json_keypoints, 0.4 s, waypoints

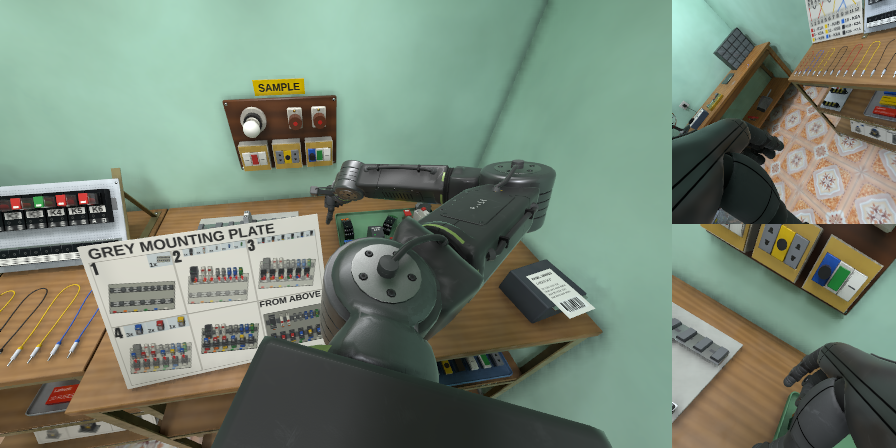R 245 -627 915, 21 8 -97, 35 -94 0, 40, tips 12 3 104, 12 76 105, 6 36 62, -9 34 55, -18 33 50. L 506 257 1162, 0 0 -100, -100 0 0, 81, tips 13 10 103, 18 -89 104, 3 -90 105, -11 -90 102, -24 -88 86. Base. Head -75 43. Camera 73 -81 1403, 19 -71 -68, -97 -26 0
{"right": {"points": [219.0, -636.8, 1031.4, 234.2, -598.7, 914.7, 255.3, -654.8, 914.5], "thumb": [12.4, 3.4, 104.1], "index": [12.0, 75.6, 104.8], "middle": [5.7, 36.3, 61.7], "ring": [-8.7, 34.0, 55.2], "little": [-18.2, 32.8, 50.3]}, "left": {"points": [506.6, 256.8, 1282.3, 456.0, 256.8, 1162.5, 556.6, 256.8, 1162.2], "thumb": [12.6, 10.4, 103.3], "index": [17.7, -89.0, 104.3], "middle": [3.4, -89.5, 105.2], "ring": [-10.5, -90.1, 102.1], "little": [-23.7, -87.9, 85.7]}, "base": [0.0, 0.0, 0.000], "head": [-1.309, 0.751]}

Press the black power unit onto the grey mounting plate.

{"right": {"points": [54.3, -649.7, 1007.1, 84.7, -606.8, 895.1, 105.5, -663.0, 895.3], "index": [12.1, 76.2, 104.7], "middle": [5.7, 37.1, 61.0], "ring": [-8.7, 34.0, 55.4], "little": [-18.0, 32.8, 50.3]}, "left": {"points": [506.0, 257.0, 1282.4, 455.6, 257.1, 1162.4, 556.2, 257.1, 1162.3]}}
